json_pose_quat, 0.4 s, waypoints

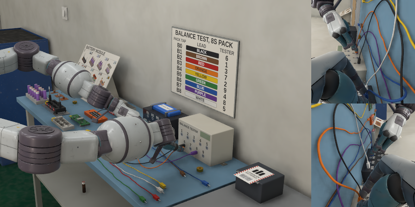R 910 -480 51, 79 2 -61, 3 100 7, 0, tips 20 45 152, 24 71 154, 9 56 78. L 911 -256 54, 79 -4 -62, -2 100 -9, 0, tips 17 -47 153, 24 -72 156, 9 -56 78. Base. Camera -26 -1702 763, 53 78 -32, 83 -56 0
{"right": {"position": [0.910, -0.480, 0.051], "rotation": [0.439, 0.028, 0.898, 0.026], "gripper": 0.000, "thumb": [0.020, 0.045, 0.152], "index": [0.024, 0.071, 0.154], "middle": [0.009, 0.056, 0.078]}, "left": {"position": [0.911, -0.256, 0.054], "rotation": [0.436, -0.026, 0.899, -0.035], "gripper": 0.000, "thumb": [0.017, -0.047, 0.153], "index": [0.024, -0.072, 0.156], "middle": [0.009, -0.056, 0.078]}, "base": [0.000, 0.000, 0.000]}

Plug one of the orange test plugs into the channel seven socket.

{"right": {"position": [0.925, -0.477, 0.036], "rotation": [0.439, 0.021, 0.898, 0.029], "thumb": [0.023, 0.052, 0.150], "index": [0.025, 0.063, 0.151]}, "left": {"position": [0.925, -0.260, 0.039], "rotation": [0.436, -0.017, 0.899, -0.044], "thumb": [0.021, -0.062, 0.148], "index": [0.027, -0.055, 0.150]}}
